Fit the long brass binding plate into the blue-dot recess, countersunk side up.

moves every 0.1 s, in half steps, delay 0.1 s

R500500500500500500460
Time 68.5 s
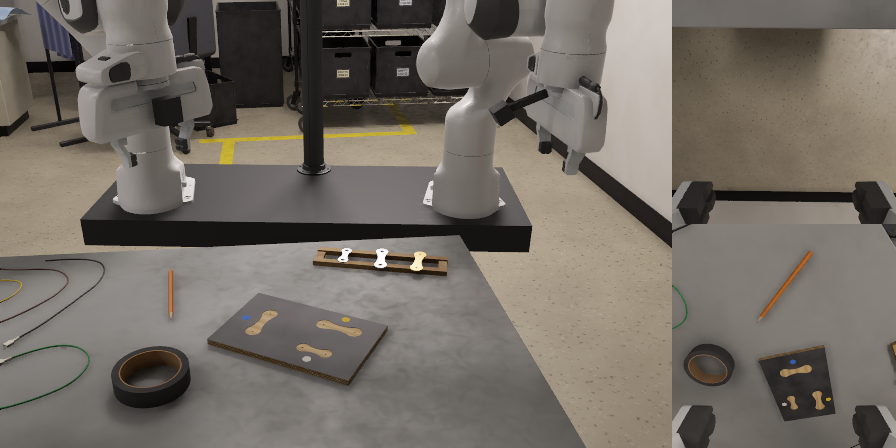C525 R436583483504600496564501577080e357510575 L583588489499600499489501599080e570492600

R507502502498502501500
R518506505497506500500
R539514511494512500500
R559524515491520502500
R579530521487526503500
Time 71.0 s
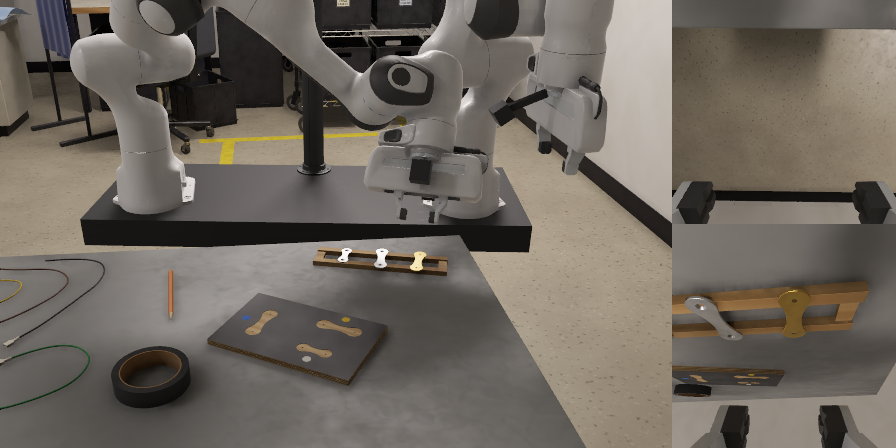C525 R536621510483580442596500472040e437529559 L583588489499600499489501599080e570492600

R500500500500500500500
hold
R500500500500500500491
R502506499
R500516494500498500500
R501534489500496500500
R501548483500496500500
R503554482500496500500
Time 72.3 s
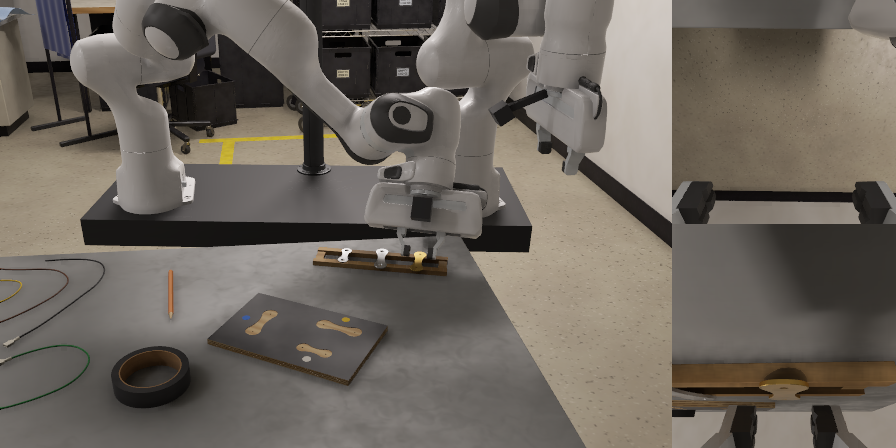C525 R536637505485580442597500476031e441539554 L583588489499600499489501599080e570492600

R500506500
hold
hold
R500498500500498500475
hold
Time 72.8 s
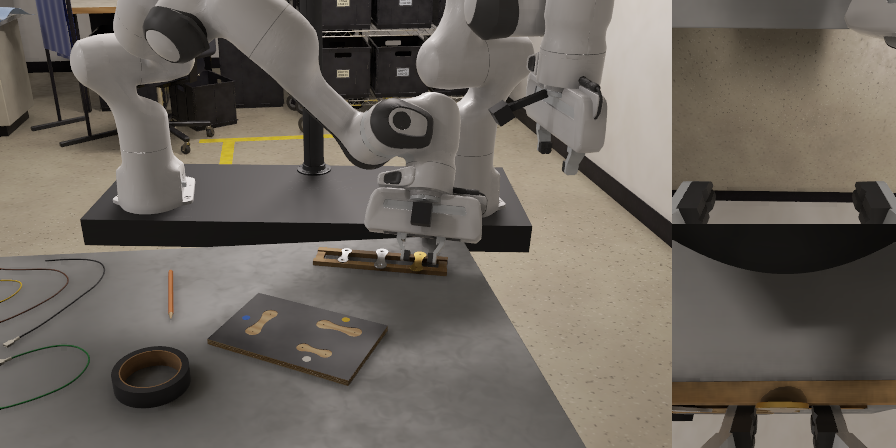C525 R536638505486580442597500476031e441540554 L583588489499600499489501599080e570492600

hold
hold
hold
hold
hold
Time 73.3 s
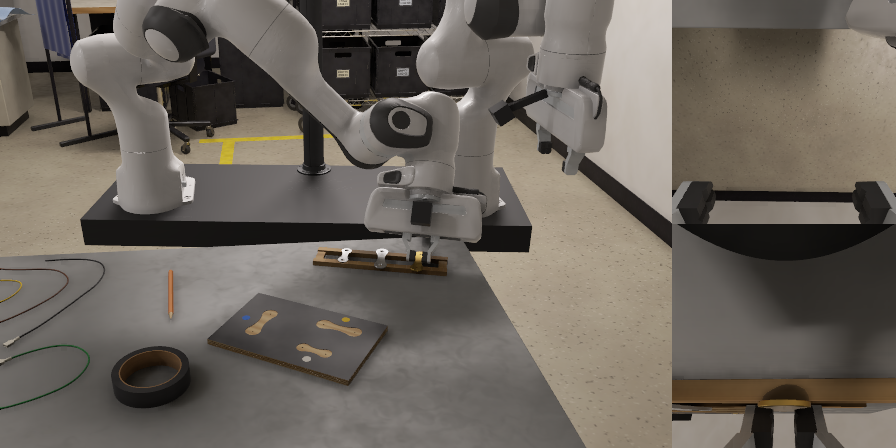C525 R536638505486580442597500477012e441540554 L583588489499600499489501599080e570492600

hold
R500494500 L493500498500510503460
R500488500 L482500495498524507500
R496476498500502497500 L465500491496542511500
R490468495505506493500 L451498490495558515500
R482462486512510487500 L437498486490572519500
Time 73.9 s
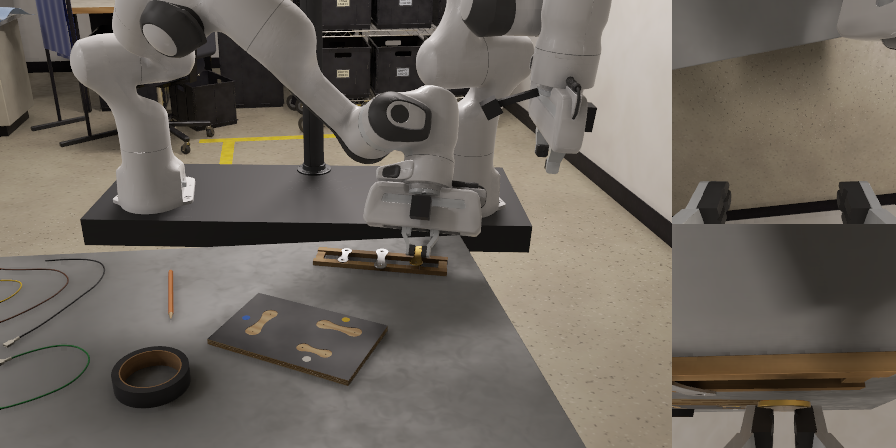C525 R535633505487581443597498475012e438536555 L576588488490600498520504598040e571492599

R473464481518516479500 L432498483484582522500
R462466472523522469500 L429500483482586521500
R454470466529526464500 L427500484479586521500
R449470463532528461500e413482470 L428500481474584522500
R449470463531528459500e410490470 L429498483470582524500
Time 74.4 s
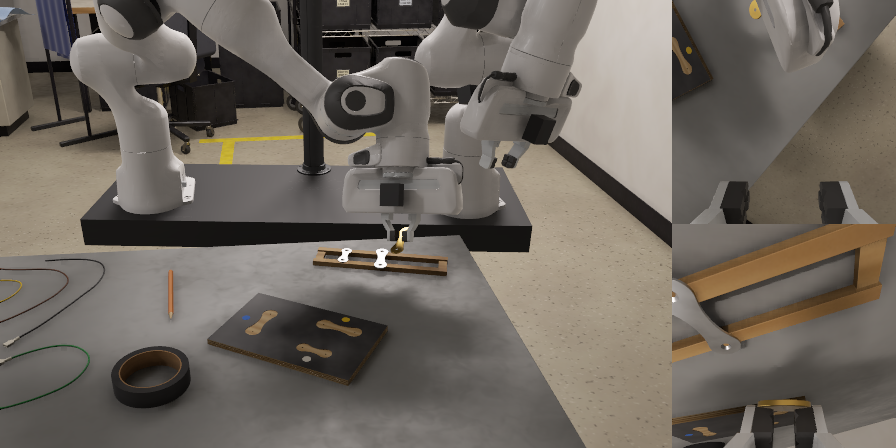C525 R524624497503593463586479453012e420528549 L556587483468595497582530549040e571492595

R450470464532528458500 L427498484466580522500
R450472464534528460500 L429496483460578522500
R450470461532528458500 L429498483458576521500
R451470463532528458500 L429498483455574521500
R451470463532528458500 L426498482452574521500
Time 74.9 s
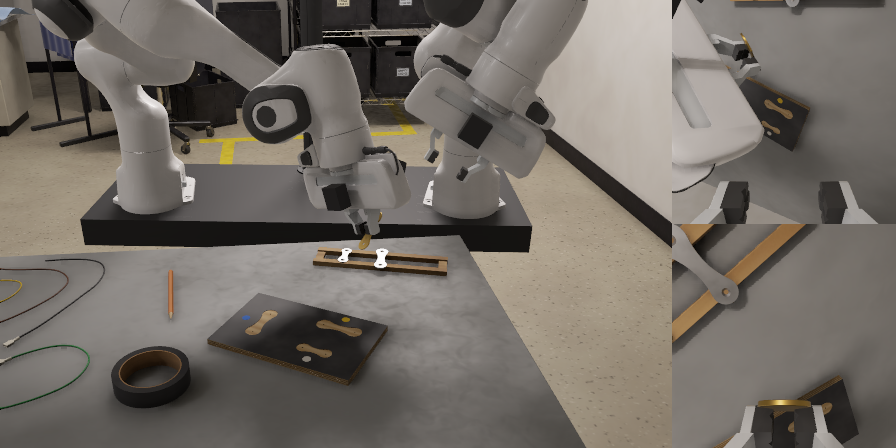C525 R512616489530594484561469427012e401528544 L538587479448586495583549473040e571493590

R451470463532528458500 L429498483448572522500
R450468461532528458500 L429498483445566522500
R450466461531528459500 L427498484442564522500
R450466461530528458500 L427498484439560522500
R451468463530528458500 L432502483442552519500
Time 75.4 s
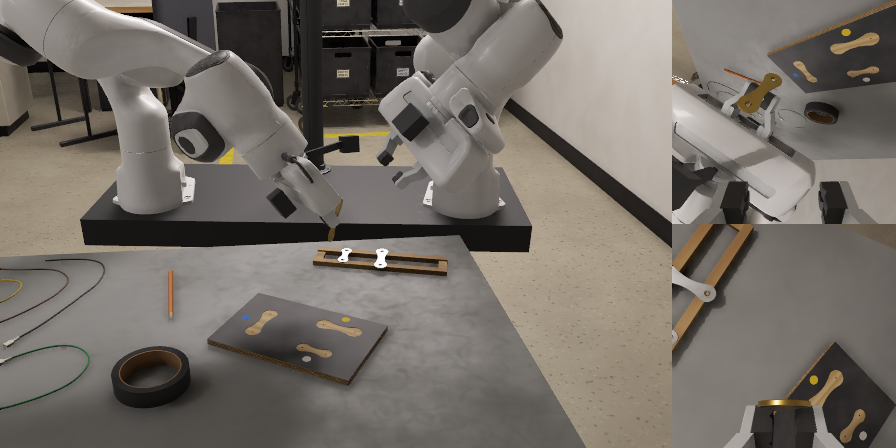C525 R497606477564576498523478405012e372539541 L516586473428569495527522406040e568496580

R456470465528526462500 L430506487452540515500
R462476469525520468500 L433514490465528512500
R474482480517514477500 L444518494480516507500
R482490486509510486500 L452520497493506504500
R495494494505504493500 L467516499
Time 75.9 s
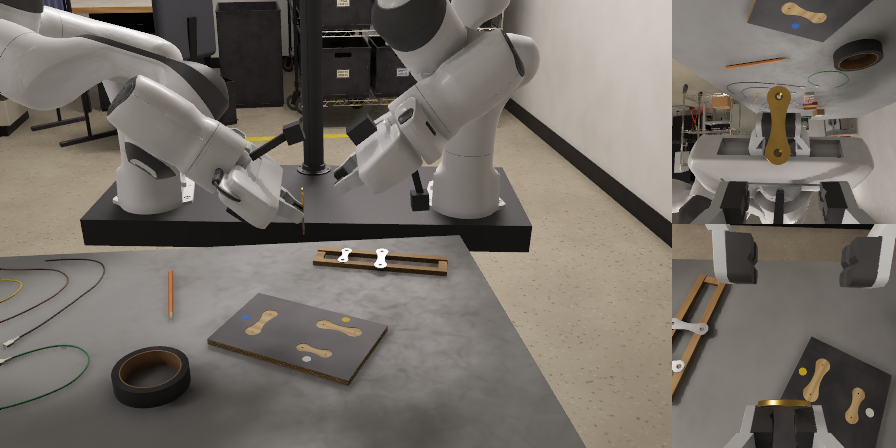C525 R488600470582558498502494400012e358550542 L499590471421561496501494400040e565499572

L480510499
L492504499
hold
hold
R500500500
hold
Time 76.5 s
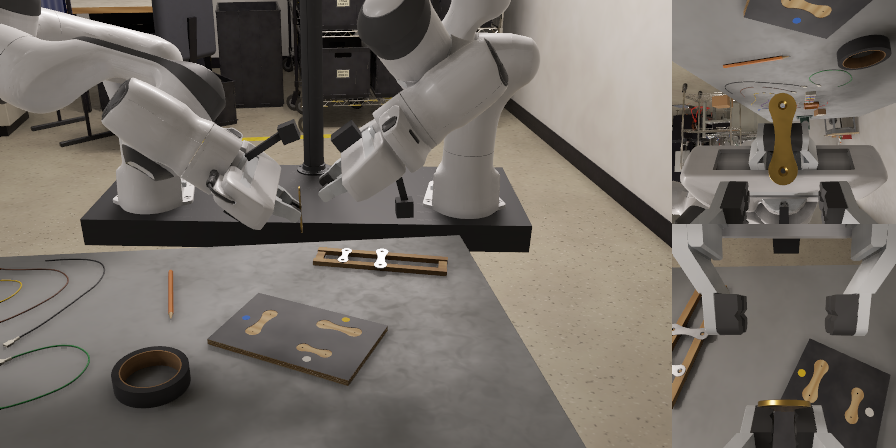C525 R488600470582557499502494400012e358551541 L496591471421561495502494400040e564500571

hold
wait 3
L489504499500500500496
L479510500
L472514501
R500500500 L472514501503500500500
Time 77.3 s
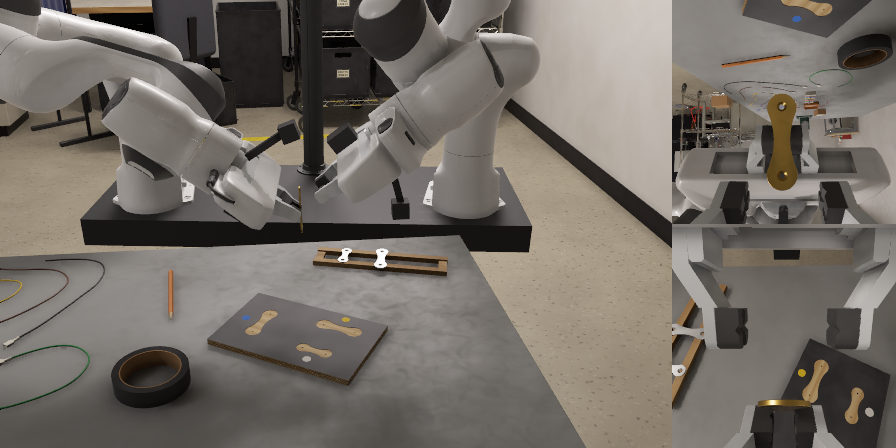C525 R488600470582557498502494400012e358551541 L493592471421561495502495400036e563501569

L479510500
L489504499
L494500500
hold
hold
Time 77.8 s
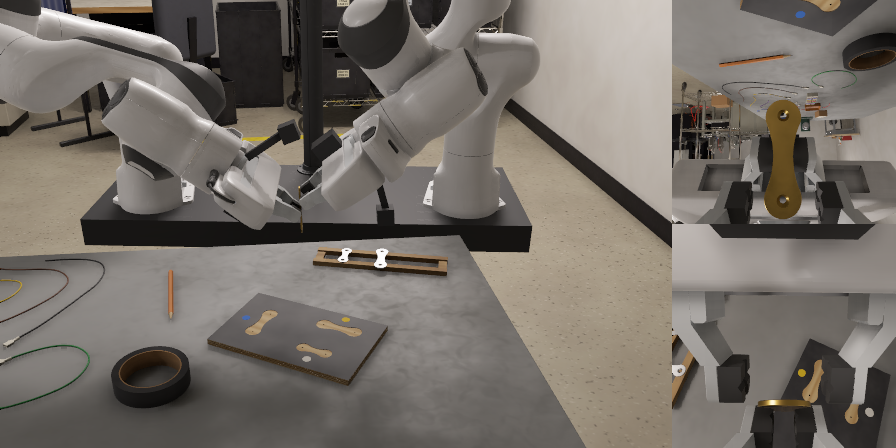C525 R488600470582557498502494400012e358551542 L489594471421561496502496400036e562502567

L503500500500500500476
hold
L500500500
hold
hold
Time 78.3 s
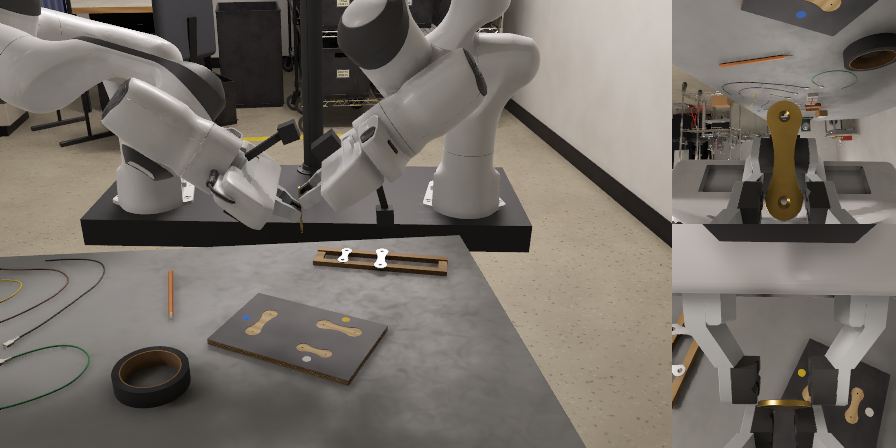C525 R488600470582557498502494400012e358551541 L489594471421561496502496400021e562502567

hold
hold
hold
R500500500500500500524
hold
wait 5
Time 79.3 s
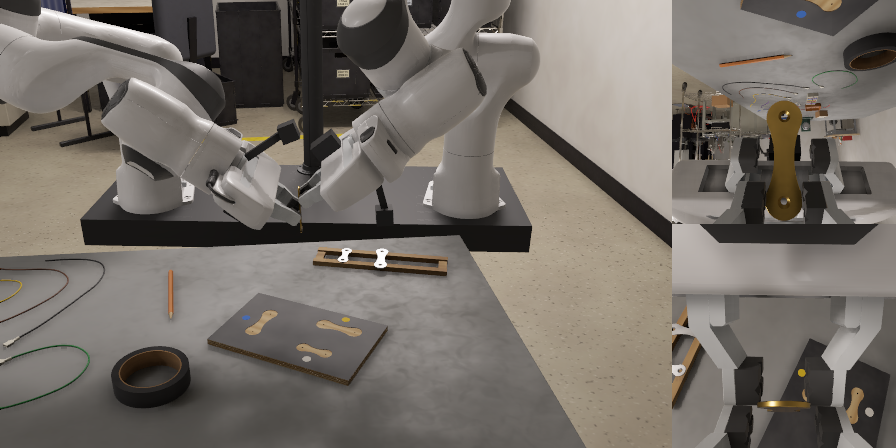C525 R488600470582557499502494400036e358551542 L489594471421561496502496400020e562502567

hold
R496498501 L502500499
R487496501 L503500500
R473494500 L506500500
R456492501e466502519 L510500499497502500500
R436490503500500503500e451498529 L510504499492508494500
R419490505500500506500 L508512501485516489500
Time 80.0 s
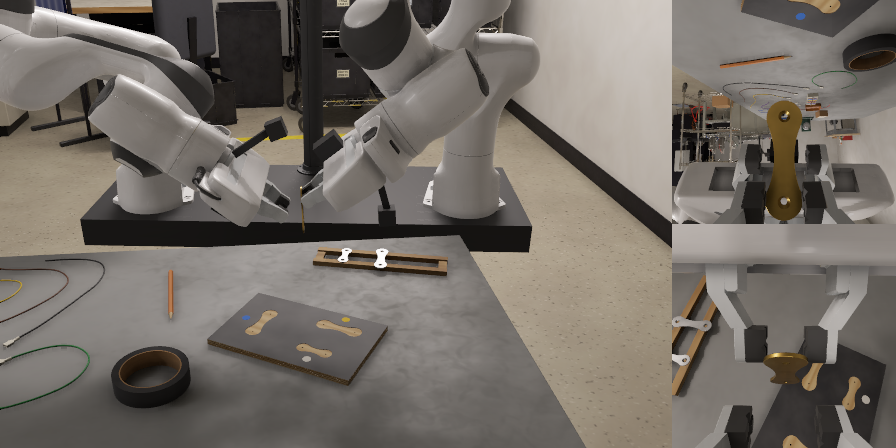C525 R480598470582557498502494400036e350551546 L491595471421561496500494400020e562501568

R409492508501500507500 L504520499474526483500
R400494511501500510500 L502530499466536477500
R397496513501498513500 L497534500461542471500
R396496512502498511500 L496536498457542469500
R396498512502500511500 L495536497457544469500
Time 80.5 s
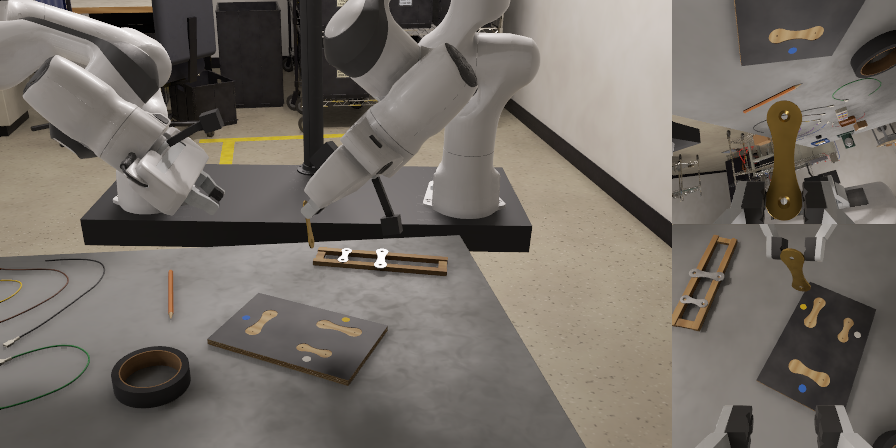C525 R454596473576565498502494400036e335545561 L491602470435576499465468412020e560503565

R394498513501500513500 L493536498457546469500
R397498513501498513500 L496536498455544470500
R396496512501498513500e469492559 L497536497455544470500
R400496511502500511500 L495534497455544467500
R411498511502500511500 L495534497455544467500
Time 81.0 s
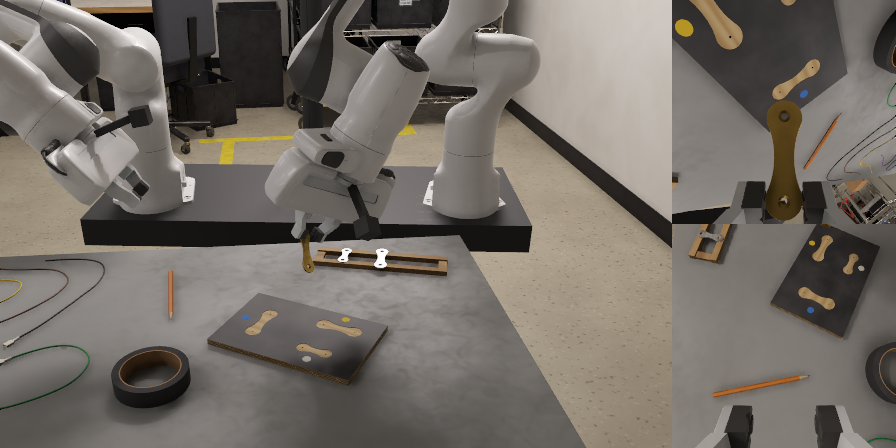C525 R424596476569573498502494400036e326541578 L490611469457589487422456456020e555506563

R433498508 L495536497455544470500
R456500504501500504500 L496536495455544470500
R476500503501500504500 L495536497455546470500
R493498501 L495534497455546470500
L496536495458540473500
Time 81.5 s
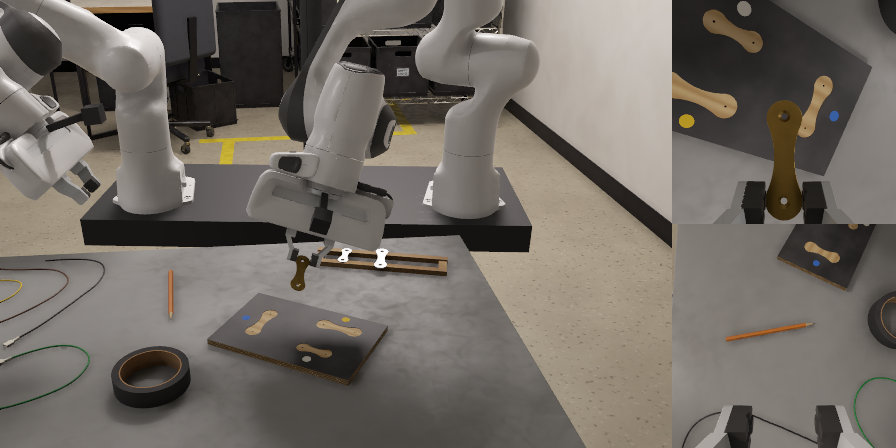C525 R411595478564577498503495400036e324540584 L489621468473589464404476512020e546510561

L493536495463534476500
R500500500 L495532497474526483500
L495528497484516490500
L497522497490508495500
L496516498
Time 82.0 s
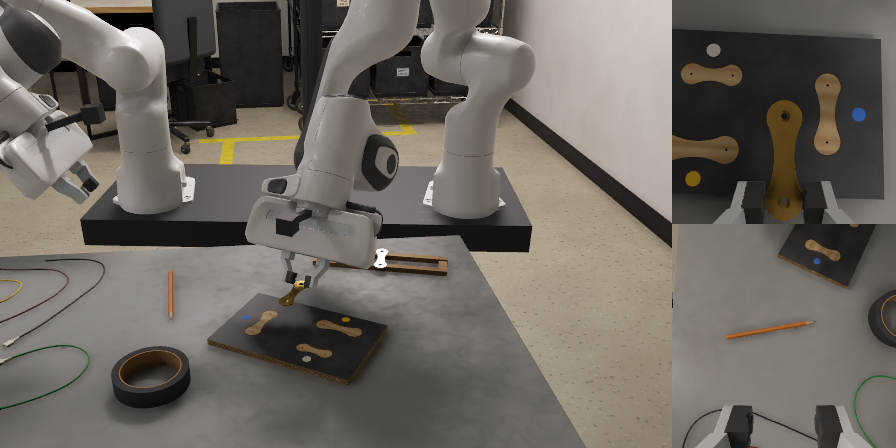C525 R411595478564577498503495400036e324540584 L487630467477582448409499540020e534516561

L499508498
hold
hold
L500500500
hold
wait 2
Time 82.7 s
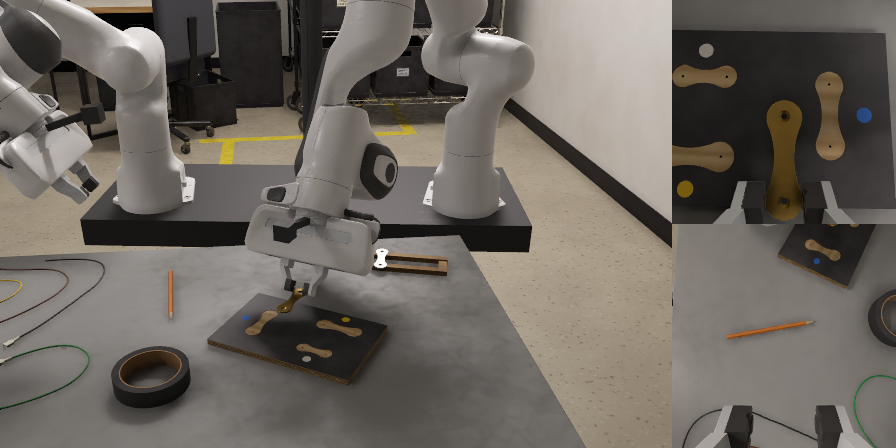C525 R411595478564577498503495400036e324540584 L487631467477582448409500541020e534517561

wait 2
L490504498503500497500
L480508496506500498500
L468512494510500496500
L464514492513500494500
L461514492513502494500
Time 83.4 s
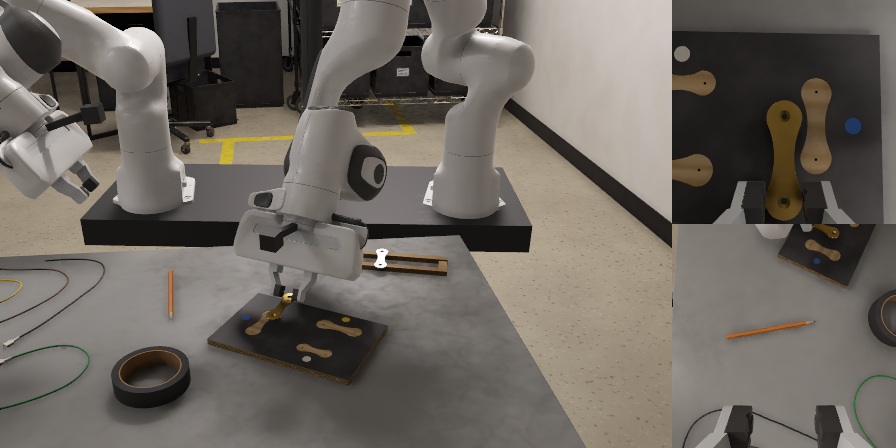C525 R411595478564577498503495400036e324540584 L481633466479586453409500540020e532519560

L469514492509502495500
L482512495506502498500
L490510498
L499506496
L499506498
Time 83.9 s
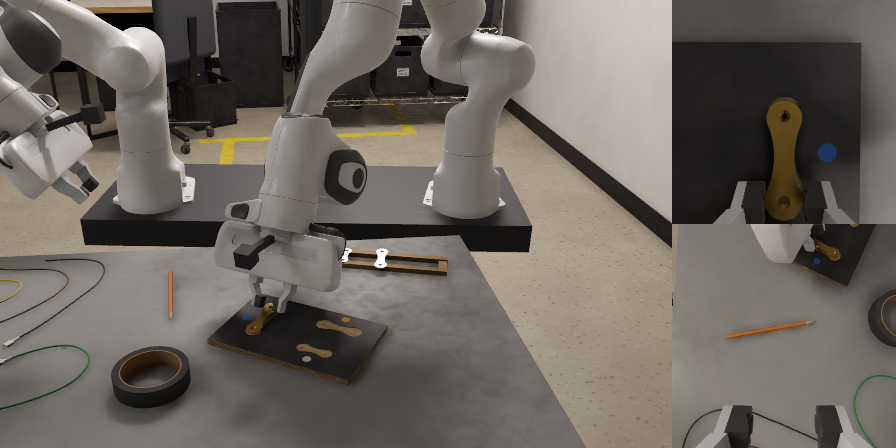C525 R411595478564577498503495400036e324540584 L476637464481589459409500542020e531523557

L499504498
L499504498
L499504498
L499502498
L500502500
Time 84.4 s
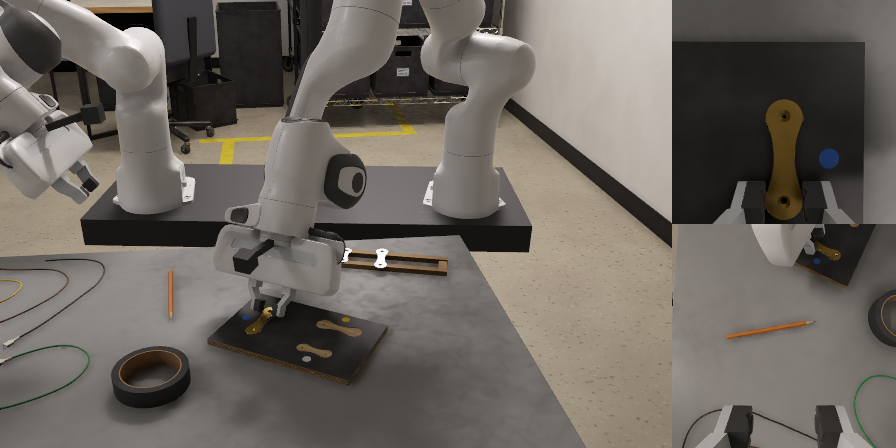C525 R411595478564577498503495400036e324540584 L475638464481589458409500542020e530524556

hold
hold
L500500500500500500510
L500500500500500500504
hold
hold
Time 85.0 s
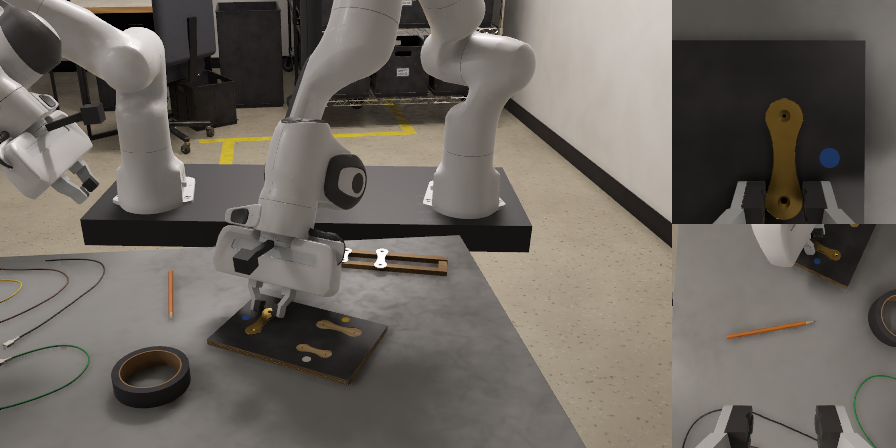C525 R411595478564577498503495400036e324540584 L475638464481589458409500542028e530524556

hold
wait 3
L500496500500500500515
L500488500500500500540
L502472506498500501540e502482517
L505458512497500503540
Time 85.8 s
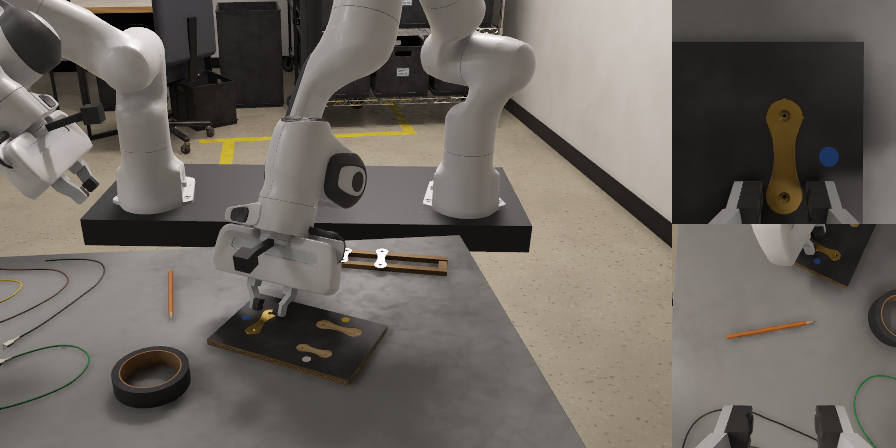C525 R411595478564577498503495400036e324540584 L475636464481589458409500542030e531522558

L510440523493500504539
L518426530490498504500
L516418536488500505500
L513424536488500505500
L512444526491500502500
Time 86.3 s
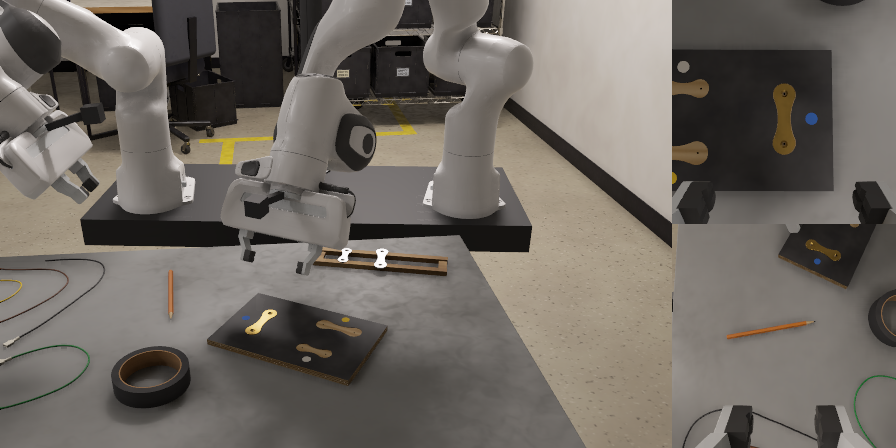C525 R411595478564577498503495400036e324540584 L478619471477584452409499542080e535511568

L507464517496500501500
L505484506
hold
hold
L500500500
